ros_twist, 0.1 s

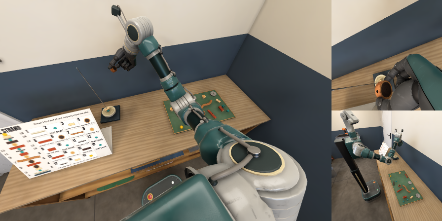R 639 -35 385, 10 84 -53, 68 -44 -59, 19, tips 15 24 124, 15 70 125, 6 44 67, -10 41 60, -22 41 54. Base. Head -28 55. Camera 119 -36 688, 51 -27 -82, -46 -89 0

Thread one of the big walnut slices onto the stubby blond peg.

twist: {linear: {x: 0.026, y: 0.143, z: 0.136}, angular: {x: 0.60, y: -0.17, z: -0.01}}
gripper: {position: 0.004}
thumb: {thumb_x: 0.000, thumb_y: 0.000, thumb_z: 0.000}
index: {index_x: 0.000, index_y: 0.000, index_z: 0.000}
middle: {middle_x: 0.000, middle_y: 0.000, middle_z: 0.000}
ring: {ring_x: 0.000, ring_y: 0.000, ring_z: 0.000}
little: {little_x: 0.000, little_y: 0.000, little_z: 0.000}
cmd_vel: {linear: {x: 0.000, y: 0.000}, angular: {z: 0.00}}
head: {pan: 0.00, tilt: 0.00}
